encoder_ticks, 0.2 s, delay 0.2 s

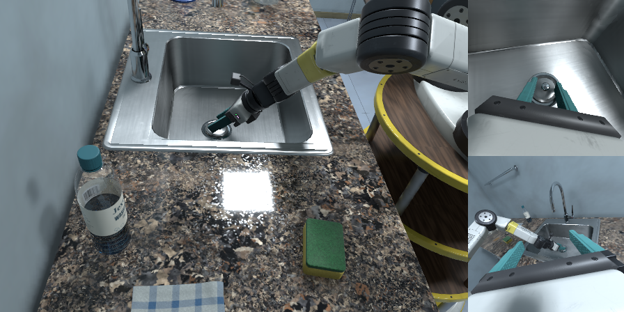R joints 58 -17 -7 137 64 83 57, 381 -268 1216, 76 56 -33, 56 -82 -9, 110. L joints 8 67 34 102 41 -29 103, 711 -100 767, 57 -30 -76, -47 -88 0, 44. Camera 750 747 1486, -8 -70 -71, -100 4 8
2703,1851,1971,3607,2771,2990,2702,110,2134,2805,2431,3209,2511,1717,3221,44

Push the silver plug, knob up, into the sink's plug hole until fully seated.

2703,1851,1971,3607,2771,2991,2702,110,2136,2785,2433,3228,2520,1717,3222,44
